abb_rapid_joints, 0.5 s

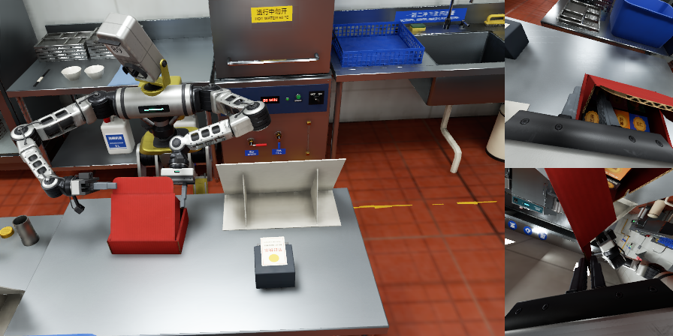R joints 79 59 -91 98 2 47 44, 464 -94 1004, 7 100 0, -84 6 -55, 8. L joints 103 39 -110 126 -145 74 100, 498 108 936, 81 -5 -59, -5 -100 2, 30. Torso joints 334. Base. Camera 1526 370 1867, -79 0 -61, 3 100 -5
T_ROB_R: MoveAbsJ [79.1,58.8,-91.3,97.6,2.0,47.4,43.6], vmax, fine, tool0;
T_ROB_R: g_MoveTo 8.2;
T_ROB_L: MoveAbsJ [103.0,38.7,-110.4,126.4,-145.0,74.4,100.0], vmax, fine, tool0;
T_ROB_L: g_MoveTo 30.5;
Set_torso [334.5];
Set_base [0.0,0.0,0.0];

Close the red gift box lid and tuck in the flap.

T_ROB_R: MoveAbsJ [78.1,59.3,-90.0,98.4,1.5,46.5,39.6], vmax, fine, tool0;
T_ROB_R: g_MoveTo 0.0;
T_ROB_L: MoveAbsJ [106.5,41.1,-110.1,131.9,-142.5,76.9,100.7], vmax, fine, tool0;
T_ROB_L: g_MoveTo 30.3;
Set_base [0.0,0.1,0.0];
